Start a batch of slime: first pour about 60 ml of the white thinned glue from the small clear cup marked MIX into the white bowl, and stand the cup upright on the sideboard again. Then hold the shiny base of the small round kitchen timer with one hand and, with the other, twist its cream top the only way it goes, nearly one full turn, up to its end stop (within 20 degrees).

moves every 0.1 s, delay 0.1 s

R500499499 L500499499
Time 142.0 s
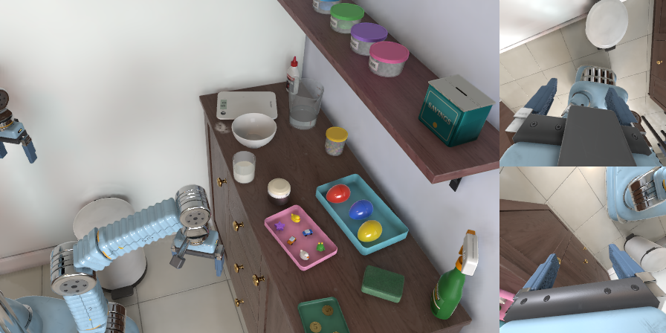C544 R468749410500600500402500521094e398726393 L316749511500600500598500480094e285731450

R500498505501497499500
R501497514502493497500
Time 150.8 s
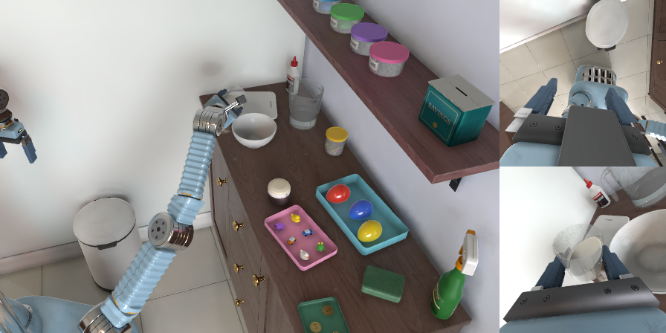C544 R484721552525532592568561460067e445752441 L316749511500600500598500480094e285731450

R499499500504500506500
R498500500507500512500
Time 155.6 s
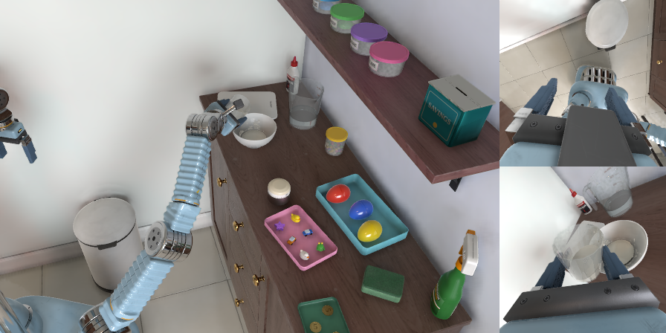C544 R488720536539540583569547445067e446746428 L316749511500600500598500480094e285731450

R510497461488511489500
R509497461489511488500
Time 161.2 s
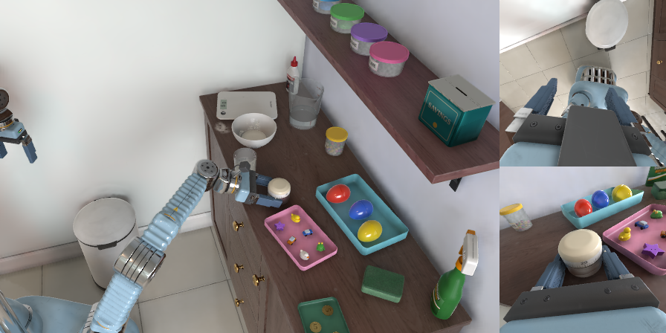C544 R522752477594534502503500400066e433733403 L316749511500600500598500480094e285731450

hold
hold
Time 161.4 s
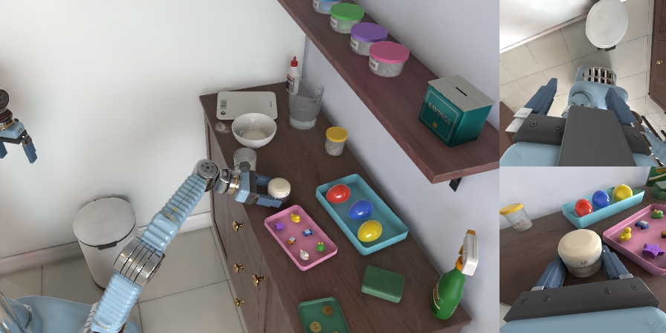C544 R522752477594534503503500400066e433733403 L316749511500600500598500480094e285731450

hold
R490492499 L509496496500497498494e507499499
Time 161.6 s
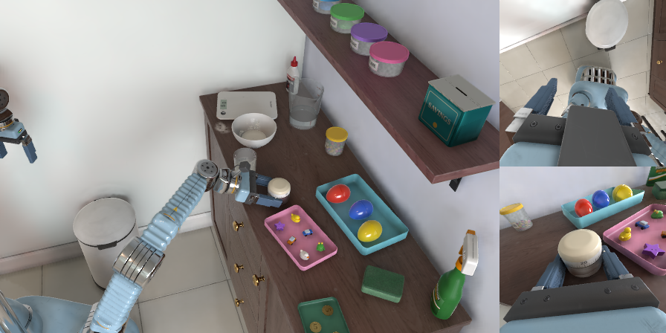C544 R522752477594534503503500400066e433733403 L316749511500600500598500480094e285731450

R480485499 L520493493499494497500e515497497
R472478499500500497500 L528490491499491496500e524496496
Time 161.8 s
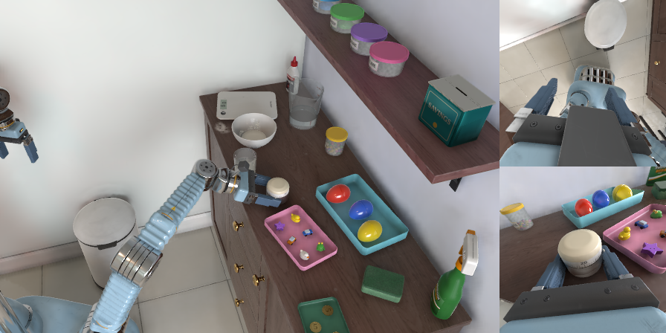C544 R520751478594534503503500400066e431733403 L319748511501600500598498482088e286731450

R470475499499501494500 L531489490498489495500e529495493
R468475499499501492500 L532489489498488494500e533496490
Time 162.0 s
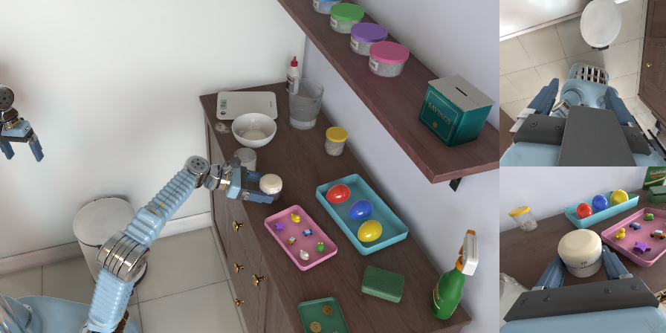C544 R514746477595532503503500400066e424729404 L325746509504600499599496489088e290730449

R467475500498499491500 L533489489498486493500e526498492
R467476501497496489500 L533488489498484492500e511501501
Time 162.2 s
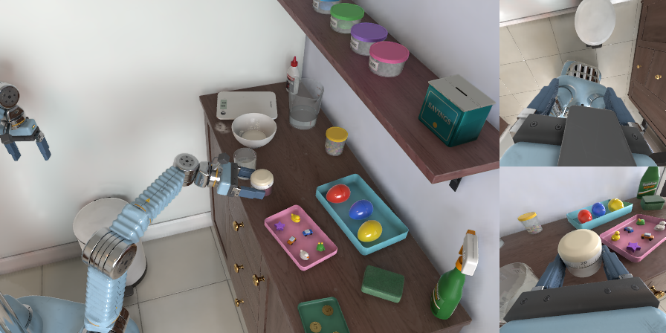C544 R508742477596527502502499400066e416727405 L332744507509600498600491498088e297729448

R467475503497494488500 L534488489497483492500e502503509
R468476503497493488500 L535488489496482492500e503504511
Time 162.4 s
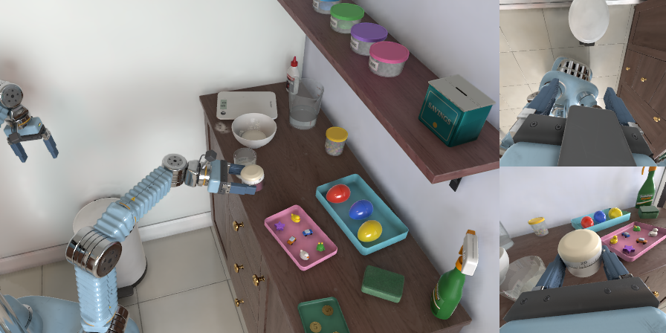C544 R501737478598519505506496400066e407726405 L339742505514599498599486509088e300729447

R463474505494488485500 L545485486493477490500e510506515
R456473507490481482500 L555480483489470487500e518507514
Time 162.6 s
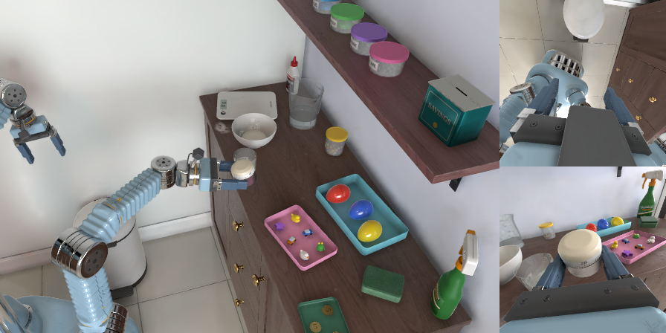C544 R495733479599511510511493401066e399725404 L347740503520598497596481523088e300730449

R451476505487476482500 L563477481485465484500
R451484499484475483500 L568476479482463483500
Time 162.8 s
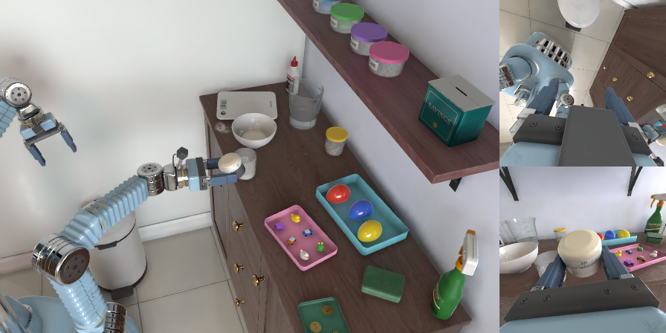C544 R486728480597499525524483404066e389726399 L358736499530595494586475545088e304731453

R453492493482475484500 L569477478479463483500
R453498489480475484500 L570477477476463483500
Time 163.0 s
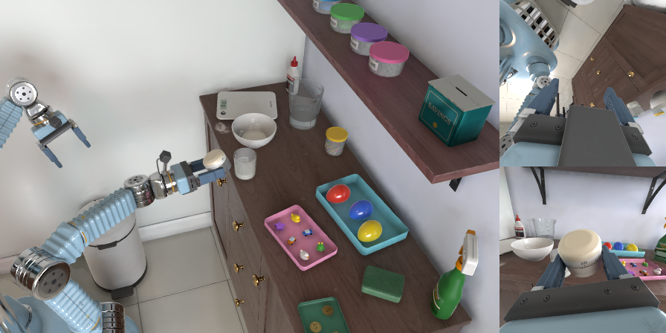C544 R476726480590492542538469413066e380727391 L372731495543590492568474568088e310732454

R454503485479476485500 L568478476474466484500
R453507482477477486500 L569478474473468485500
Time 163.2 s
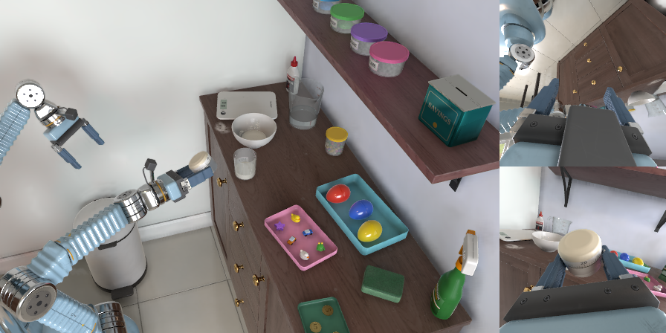C544 R466726477580489558548453426066e375731380 L386727491555583490546481587088e315733454

R453510478476479487500 L567481471473471486500
R452511475476481488500 L565485468473474487500
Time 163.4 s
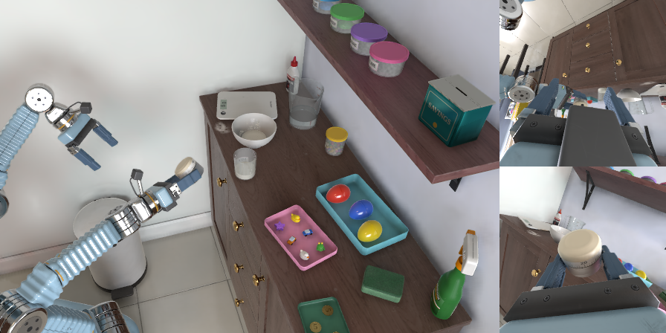C544 R457728473569493572553437443066e372736368 L400723486565575488525495597088e320734453

R459510476481486490500 L557491465475479488500
R468508481487491493500 L550498462478483490500
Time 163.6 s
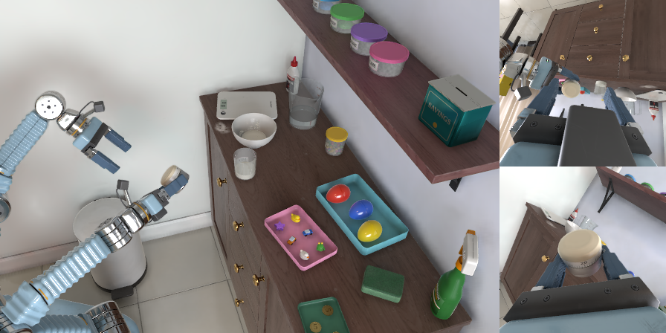C544 R447731468559500581553425461066e364742361 L413721479573567486508512599088e323734451

R481504489493495496500 L536503464484488492500
R492499495497498498500 L522507471490492495500
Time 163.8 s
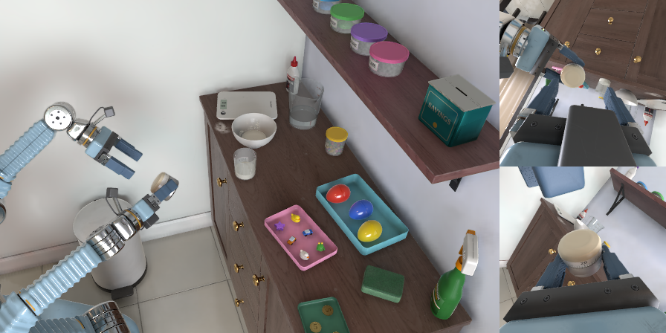C544 R442733464555504584552420470066e358748358 L423721472578560485499526597088e322733446

L508506483495496497500
L502503493
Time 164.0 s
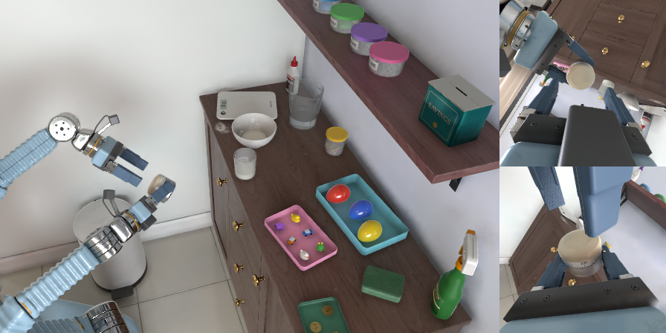C544 R441734464554505584552419472066e356749357 L426723467580558485496531595088e320731443

hold
hold
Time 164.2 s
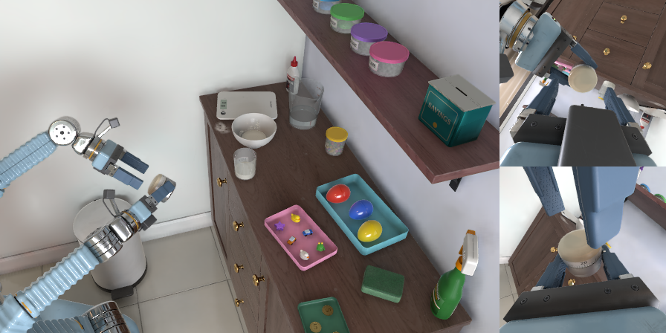C544 R441733464554505584551419472066e356749358 L427724466581556485495532594088e318730441

hold
hold
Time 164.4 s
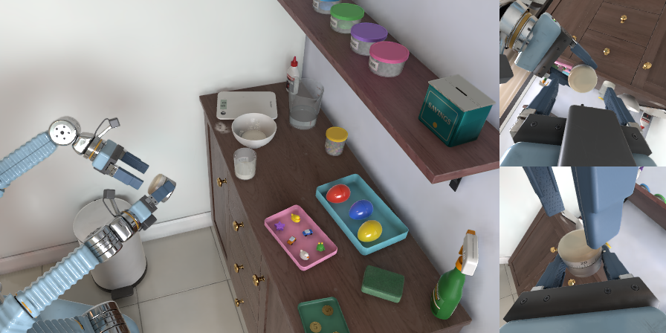C544 R441733464554505584551419472066e356749358 L427724466581556485495532595088e318730441

hold
L498497499
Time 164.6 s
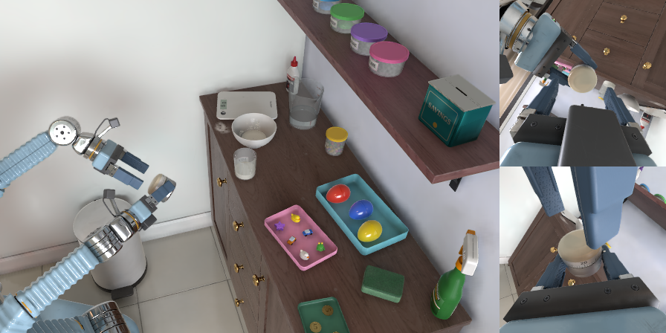C544 R441733464554505584551419472066e356749358 L427724466581556485495532595088e318730441

hold
L499497499
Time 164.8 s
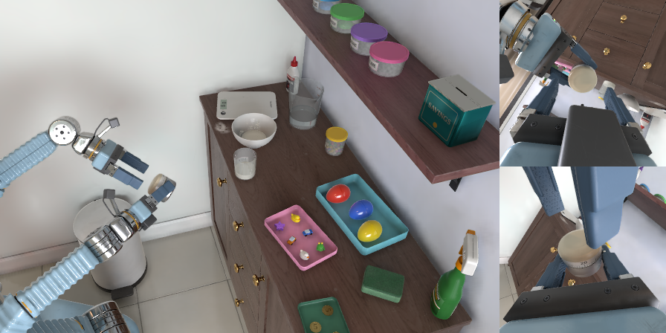C544 R441733464554505584551419472066e356749358 L426723466581556485495532595088e318730441

hold
hold
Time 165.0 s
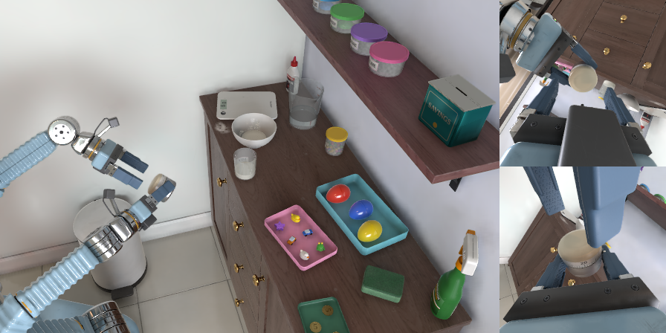C544 R441733464554505584551419472066e356749358 L426723466581556485495532595088e318730441

hold
L502500499
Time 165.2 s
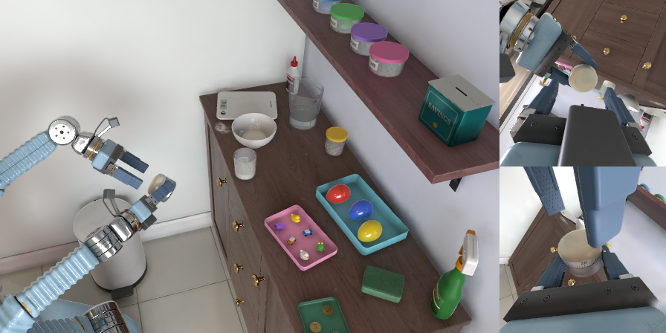C544 R441733464554505584551419472066e356749358 L426723466581556485495532595088e318730441

L506503498500500500497e506501496
L512507497
